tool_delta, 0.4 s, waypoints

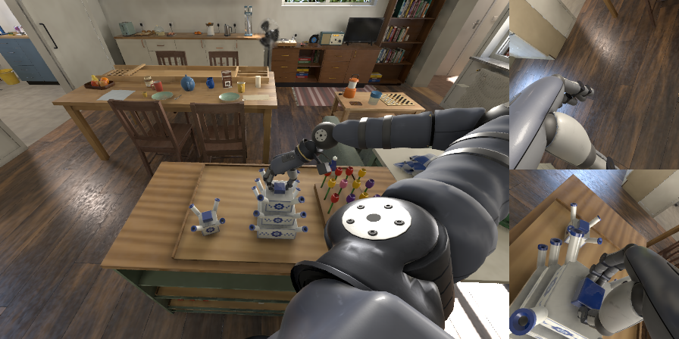R 83 482 433, -1 100 2, -100 -1 5, 31, tips 16 24 124, 24 70 125, 6 70 125, -10 43 56, -22 41 51. L -553 254 42, 0 100 0, 72 0 -70, 96, tips 15 12 123, 21 -106 124, 4 -106 125, -13 -107 122, -28 -104 102. Base. Head -46 43. Camera 708, 0 68 73, 100 0 0

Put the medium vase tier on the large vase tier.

R500500499500500500512t500491500i501509500m500509500r500499502l501499501 L500500500 B500500500 E500500
